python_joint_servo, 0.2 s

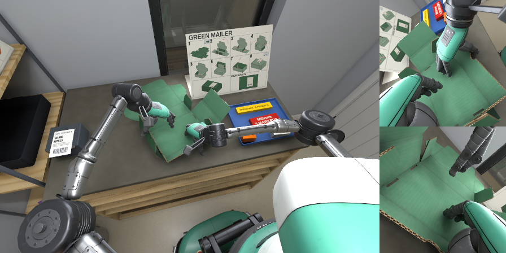R joints 78 27 -81 110 39 -82 70, 491 22 18, -1 -1 -100, 98 19 -1, 96, tips 16 -12 123, 21 104 125, 4 106 125, -12 107 121, -28 103 103. L joints 99 42 -83 83 104 -79 -40, 549 149 115, -4 24 -97, -17 96 24, 96, tips 15 15 122, 21 -105 124, 4 -106 125, -13 -106 122, -28 -102 103. Torso joints 219. Base. Camera 174 176 679, 51 -21 -84, -38 -93 1
right.servo_j([1.369, 0.474, -1.422, 1.913, 0.674, -1.437, 1.224])
right.gripper.move(0.096)
right.move_thumb(0.016, -0.012, 0.123)
right.move_index(0.021, 0.104, 0.125)
right.move_middle(0.004, 0.106, 0.125)
right.move_ring(-0.012, 0.107, 0.121)
right.move_little(-0.028, 0.103, 0.103)
left.servo_j([1.724, 0.741, -1.447, 1.453, 1.814, -1.381, -0.694])
left.gripper.move(0.096)
left.move_thumb(0.015, 0.015, 0.122)
left.move_index(0.021, -0.105, 0.124)
left.move_middle(0.004, -0.106, 0.125)
left.move_ring(-0.013, -0.106, 0.122)
left.move_little(-0.028, -0.102, 0.103)
torso.move(0.219)
base.move(0.000, 0.000, 0.000)

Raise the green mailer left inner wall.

right.servo_j([1.373, 0.466, -1.411, 1.892, 0.719, -1.439, 1.195])
right.gripper.move(0.086)
right.move_thumb(0.015, -0.001, 0.125)
right.move_index(0.021, 0.099, 0.126)
right.move_middle(0.004, 0.100, 0.126)
right.move_ring(-0.012, 0.102, 0.122)
right.move_little(-0.028, 0.099, 0.105)
left.servo_j([1.755, 0.732, -1.426, 1.398, 1.854, -1.425, -0.724])
left.gripper.move(0.084)
left.move_thumb(0.015, 0.004, 0.124)
left.move_index(0.021, -0.095, 0.125)
left.move_middle(0.004, -0.096, 0.125)
left.move_ring(-0.013, -0.095, 0.122)
left.move_little(-0.028, -0.096, 0.106)
